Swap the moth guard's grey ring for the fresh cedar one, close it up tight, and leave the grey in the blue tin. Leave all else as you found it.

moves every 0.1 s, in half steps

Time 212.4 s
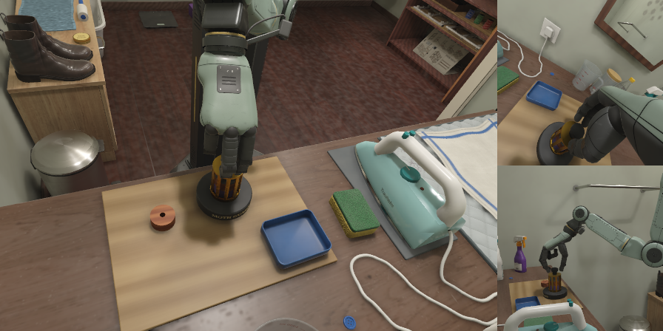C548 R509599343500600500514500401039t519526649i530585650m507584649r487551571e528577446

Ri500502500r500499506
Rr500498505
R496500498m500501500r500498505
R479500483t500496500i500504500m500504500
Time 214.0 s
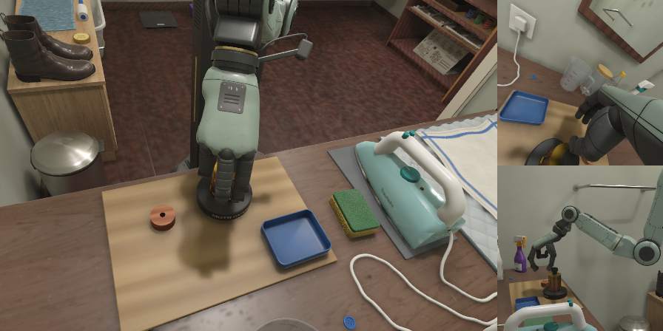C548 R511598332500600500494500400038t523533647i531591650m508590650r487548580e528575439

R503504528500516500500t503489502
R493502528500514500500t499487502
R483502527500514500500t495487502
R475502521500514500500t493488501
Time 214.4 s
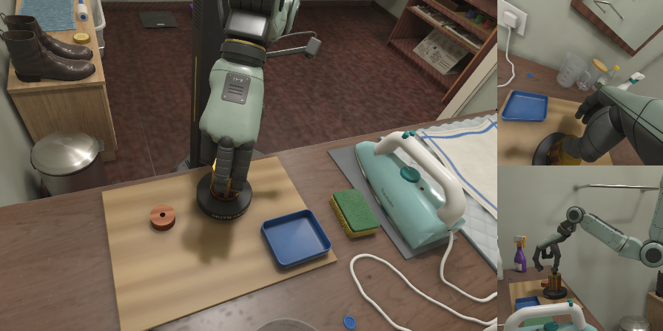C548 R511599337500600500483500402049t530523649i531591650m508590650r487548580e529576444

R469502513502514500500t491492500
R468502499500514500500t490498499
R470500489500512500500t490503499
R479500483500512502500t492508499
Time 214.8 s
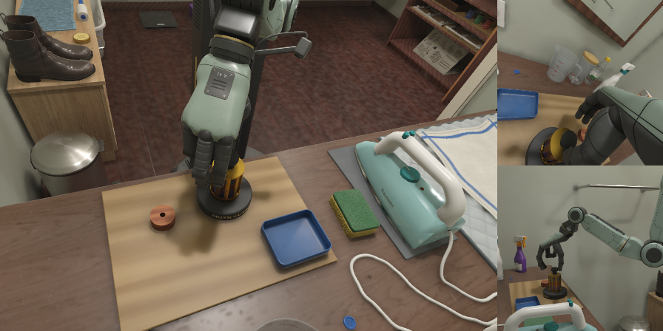C548 R504599338501600500472500404061t520511649i531591650m508590650r487548580e529576444

R487500477500514502500t496510500
R499498476500514500500t500511500
R509498476498514500500t504511500
R517500483498516500500t508510500
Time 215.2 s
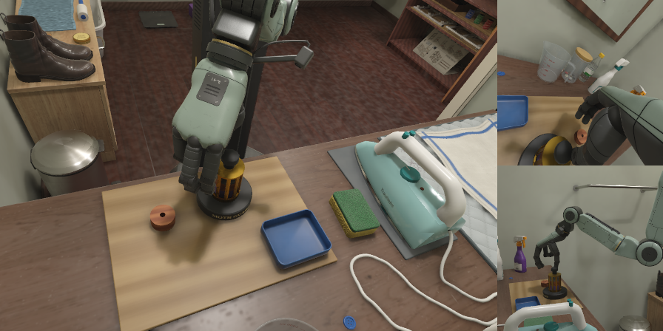C548 R503599333500600500463500407052t509520648i531591650m508590650r487548580e528576440

R522500493500516500500t511507501
R526500503500514500500t513501501
R525500513500514500500t512495502
R519502523500516500500t509489502
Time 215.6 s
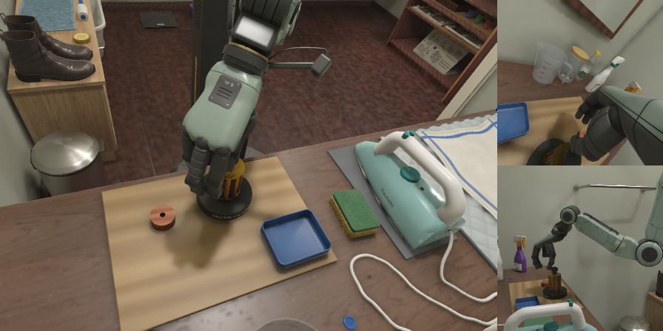C548 R507598332500600500453500412036t521535647i531591650m508590650r487548580e530576439

R509504530500516500500t504485502
R497504534502514500500t499483502
R487502531502514500500t494485501
R477502523502514500500t492489501
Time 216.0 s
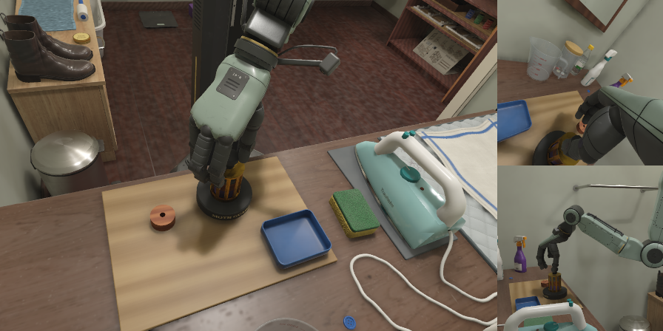C548 R508598338501600500444500417053t530519649i531591650m508590650r487548580e531576443

R471502515500514500500t491495500
R470502505500512500500t490501500
R472502495500512502500t491506500
R477500487500514502500t493510499
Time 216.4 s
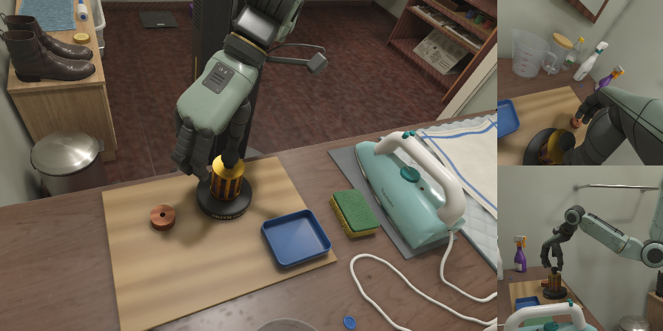C548 R502599340501600500436500423062t517509649i531591650m508590650r487548580e530576443

R485498479500514500500t498513499
R495498476500514500500t502514499
R505498476500516502500t507513500
R515500483500516500500t511510501
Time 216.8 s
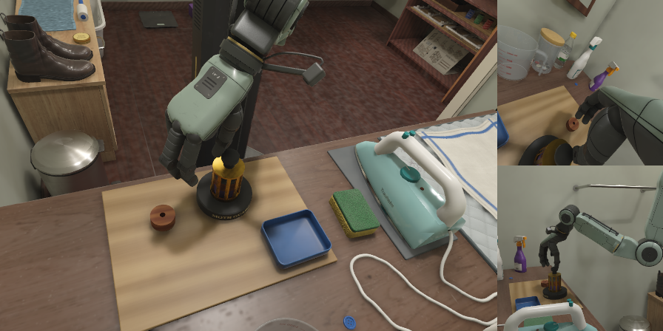C548 R499598336500600500428500431048t509524647i531591650m508590650r487548580e530575438

R524500489498514500500t512503501
R528502501500514500500t512496502
R525502513500516500500t509491502
R519504523500516500500t505486502
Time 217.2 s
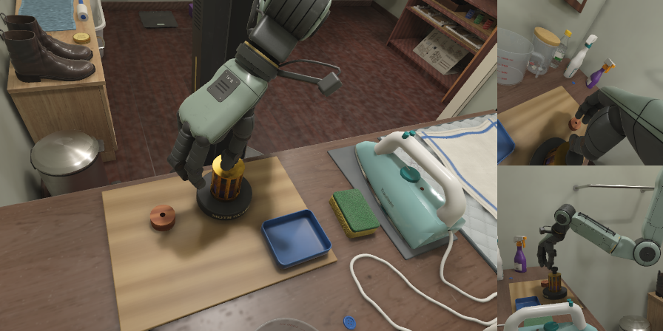C548 R504598335500600500421500439036t524535647i531591650m508590650r487548580e531575436

R513504531502514500500t500483502
R501504534502514500500t495482502
R491504534500514500500t492486501
R481504527500512500500t491492500
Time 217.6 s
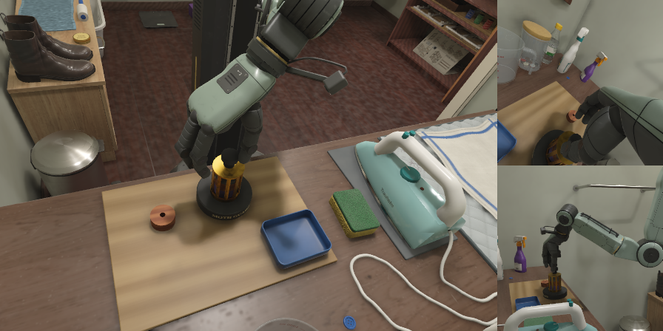C548 R505598340501600499415500448057t528515649i531591650m508590650r487548580e532576439

R473502519502512500500t490499500
R472500509502514500500t490505500
R472500499500514502500t492509500
R476500489500514502500t496512500
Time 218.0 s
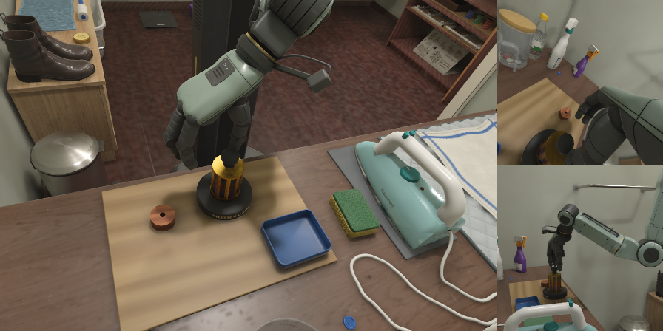C548 R500598343501600500410500457062t514510649i531591650m508590650r487548580e531575438

R485500481500514500500t502513500
R495500478500514500500t506513500
R503498476500516500500t511511500
R515500479500516502500t513506500
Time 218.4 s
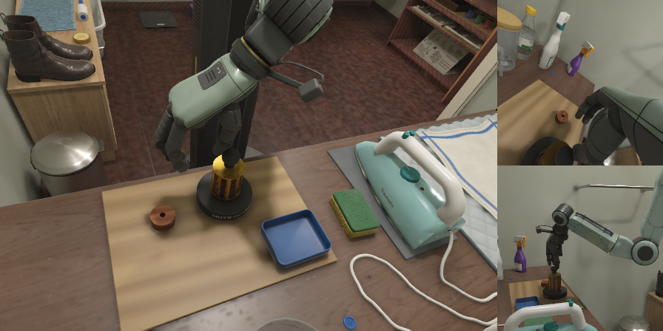C548 R497598339501600500406501466044t510528647i531591650m508590650r487548580e531574432

R523502483500514502500t513499501
R517504481500508500500t508494501
R511502478t504491501
R528500489t499493501
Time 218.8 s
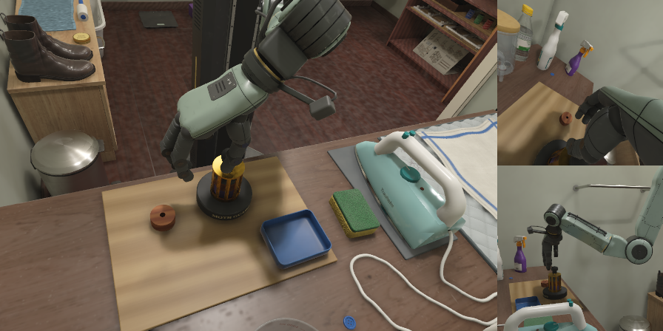C548 R501598334500600500404500472046t524526648i531591650m508590650r487548580e532572427

R550500510t496495501
R542500540
R522500559
R506498542t499500500
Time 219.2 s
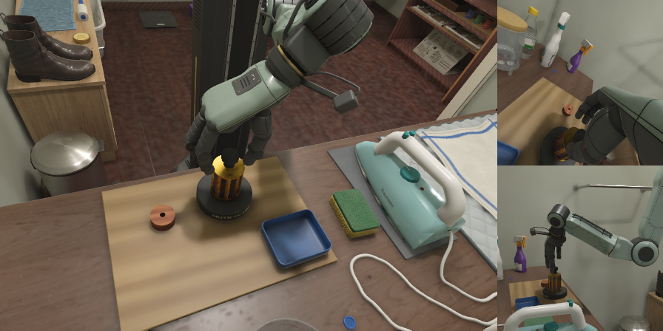C548 R509598341500600500404500472051t520521649i531591650m508590650r487548580e534574433

R501500516
hold
hold
hold
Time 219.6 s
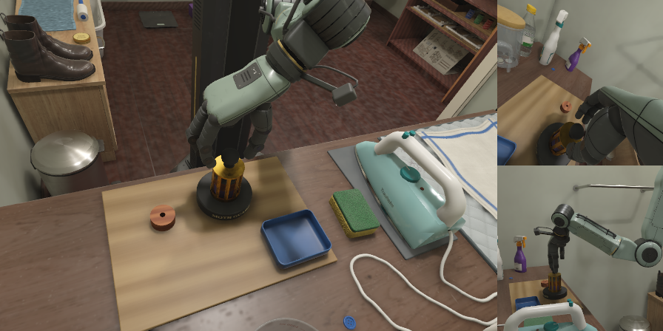C548 R509598343500600500404500472051t520521649i531591650m508590650r487548580e534575435

hold
hold
R498498502
hold
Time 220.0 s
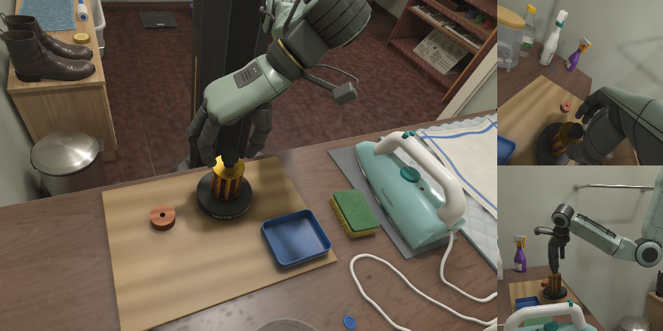C548 R509598344500600500404500472051t520521649i531591650m508590650r487548580e534575435

hold
R502500500
hold
Rt499504500i500496500m500497501
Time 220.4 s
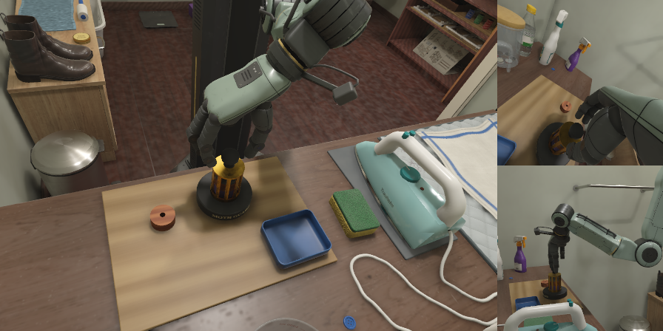C548 R509598344500600500404500472051t520521649i531591650m508590650r487548580e534575435

R500500498t499508500i500492500m500494501
Rt500511500i500490500m500491500
Rt500511500i500489500m500489500
Rt500511500i500489500m500489500
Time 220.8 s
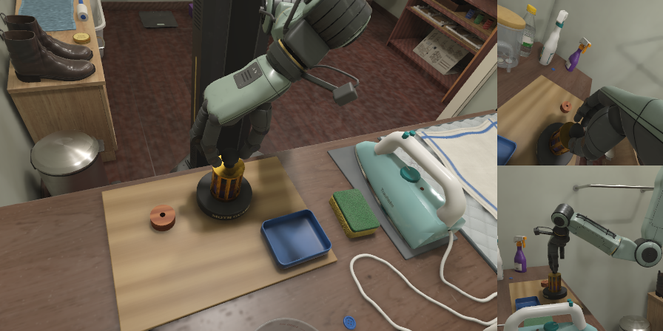C548 R509598343500600500404500472030t520532649i531580650m508581650r487548580e534575435

Rt500507500i500494500
Rt500502499i500497499m500498499
Rt501506498i499496498m500497498r500500499
Rt501511497i499494498m500495498r500500497
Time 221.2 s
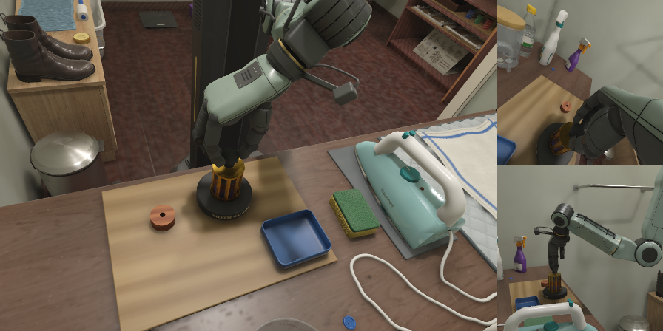C548 R509598343500600500404500472025t519533649i531576650m508576650r487548580e534575435

Rt502515496i499493498m499494498r500500496
Rr500500496
Rr500500497
R500500500500482500500t501512497m500495498r500500497
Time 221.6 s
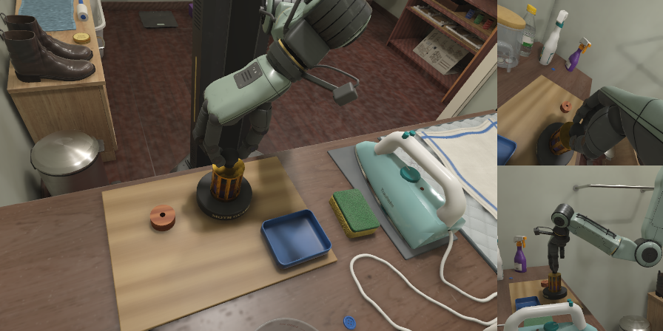C548 R509598343500600500404500472023t519534649i531576650m508576650r487548575e534575435

R500500500500448500500i499492498r500500497
R500500502500428500500r500501497
R500500502498424500500r500501497
R500500500498428500500
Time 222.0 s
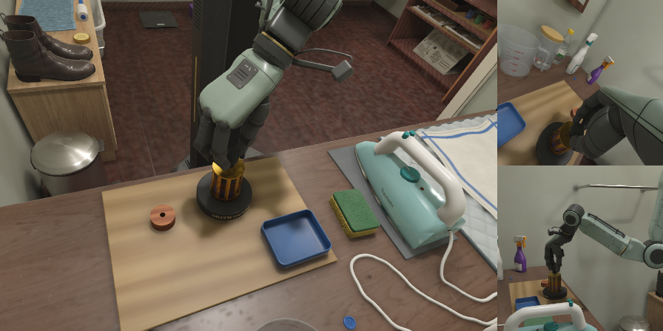C548 R509598344500600501427500431023t519534649i531576650m508576650r487549571e532577445

R500500500498436500500t502513497r500501497
R500500500498462500500
hold
Rr500502499
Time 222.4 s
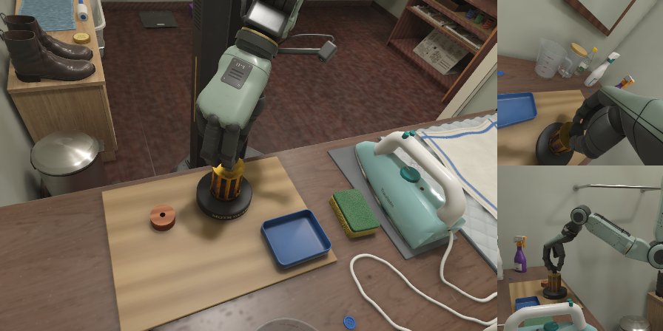C548 R509598343500600500451500413023t519534649i531576650m508576650r487550568e532577449

hold
hold
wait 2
R500500500502500500500
hold
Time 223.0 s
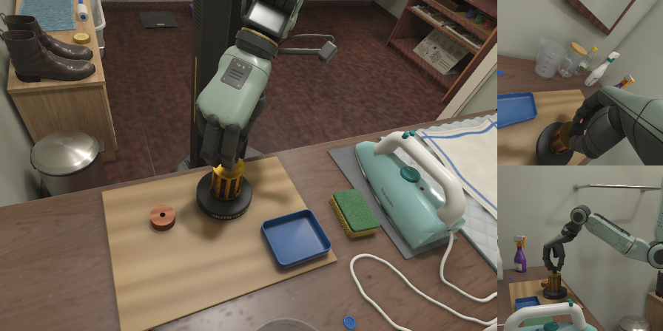C548 R509598343500600500451500413023t519534649i531576650m508576650r487552567e532577449

hold
R500500500500470500500
R500500500500442500500
R500500500500434498500
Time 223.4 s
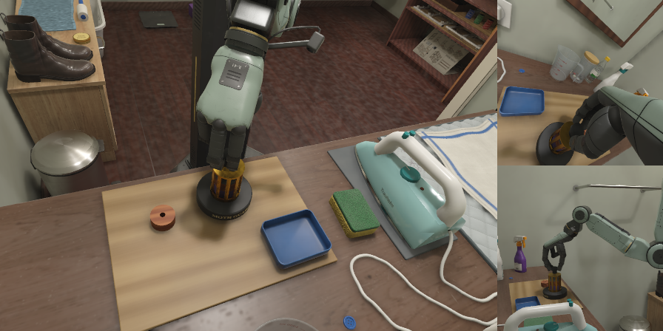C548 R509598343500600501477501403023t519534649i531576650m508576650r487552567e531577449

R500500500500432498500
R500500500500430500500
R500500500500430500500
R500500500500426498500
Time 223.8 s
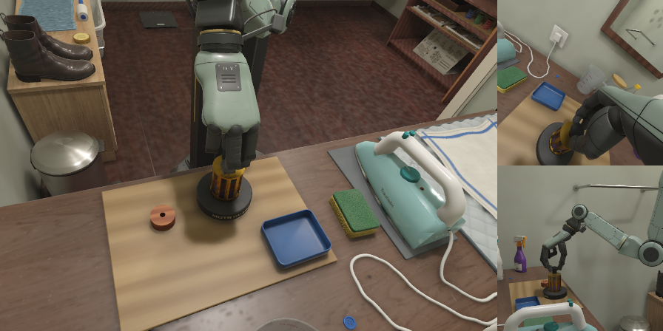C548 R509598343500600500531500405023t519534649i531576650m508576650r487552567e527576444

R500502502500422498500
R500500500500418500500
R500500500502414500500
R500500500502416500500
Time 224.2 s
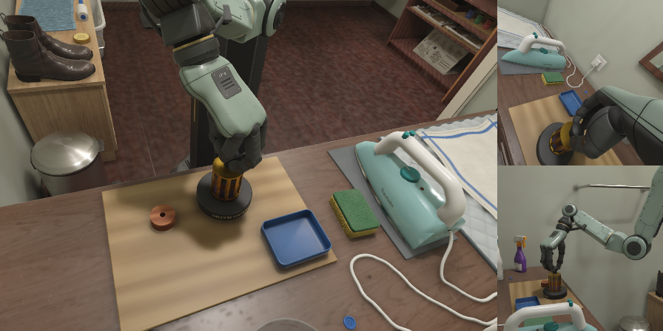C548 R509598343499600500582501442023t519534649i531576650m508576650r487552567e519572430

R500498500500448500500
R500496500500482500500
R500492502
R500488502
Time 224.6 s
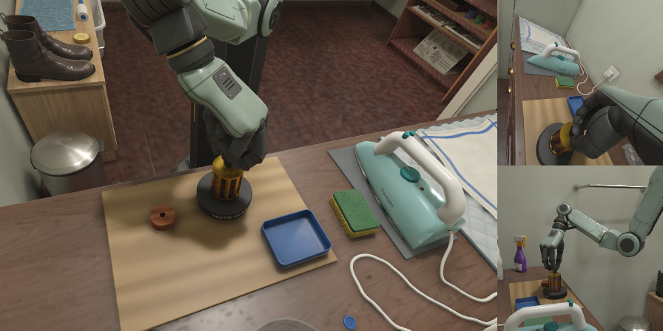C548 R509597343499600500590500456023t519534649i531576650m508576650r487552567e516570424

R500484500
R500482500
R500488500
hold
